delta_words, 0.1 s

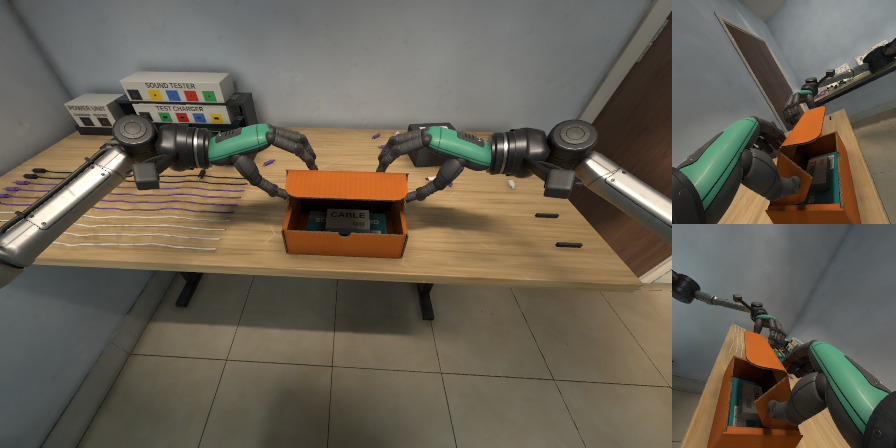R 103 260 359, -65 76 9, -70 -64 32, 52, tips 15 14 124, 21 81 125, 4 81 125, -13 81 122, -28 83 109. L -69 260 367, 66 75 4, -72 65 -26, 52, tips 15 -14 125, 21 -83 126, 4 -80 126, -13 -81 122, -27 -83 109. Base. Head 0 31. Camera 1196, 0 71 71, 100 0 0

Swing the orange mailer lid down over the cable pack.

R right 8 down 8 near 10 ccw 5 tipright 7 close 4t500502500i501496500r500500500l500500500 L left 8 down 7 near 9 tipaway 1 cw 5 tipleft 7 close 5t499497500i500504500m500499500r500500499l500500500 B500500500
